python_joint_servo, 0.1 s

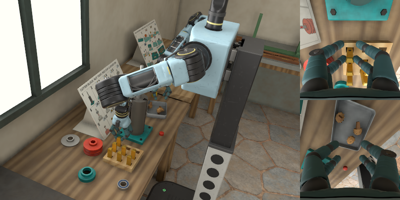R joints 77 65 -125 125 54 -57 -143, 295 -246 131, 0 0 -100, -81 -59 0, 44, tips 19 -30 131, 19 30 131, -19 30 131, -19 -30 131. L joints 67 35 -117 100 -120 53 -102, 358 121 73, 0 -7 -100, -100 1 0, 23, tips 19 20 131, 19 -20 131, -19 -15 130, -19 14 129. Torso joints 811. Base. Camera -81 1073 954, 26 -80 -53, -92 -37 11
right.servo_j([1.337, 1.134, -2.183, 2.181, 0.935, -0.998, -2.495])
right.gripper.move(0.044)
right.move_thumb(0.019, -0.030, 0.131)
right.move_index(0.019, 0.030, 0.131)
right.move_middle(-0.019, 0.030, 0.131)
right.move_ring(-0.019, -0.030, 0.131)
left.servo_j([1.171, 0.611, -2.044, 1.745, -2.087, 0.917, -1.779])
left.gripper.move(0.023)
left.move_thumb(0.019, 0.020, 0.131)
left.move_index(0.019, -0.020, 0.131)
left.move_middle(-0.019, -0.015, 0.130)
left.move_ring(-0.019, 0.014, 0.129)
torso.move(0.811)
base.move(0.000, 0.000, 0.000)

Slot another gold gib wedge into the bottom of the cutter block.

right.servo_j([1.336, 1.134, -2.183, 2.181, 0.934, -0.998, -2.494])
left.servo_j([1.208, 0.642, -2.035, 1.807, -2.073, 0.952, -1.771])
left.move_thumb(0.019, 0.019, 0.131)
left.move_middle(-0.019, 0.000, 0.123)
left.move_ring(-0.019, -0.002, 0.122)
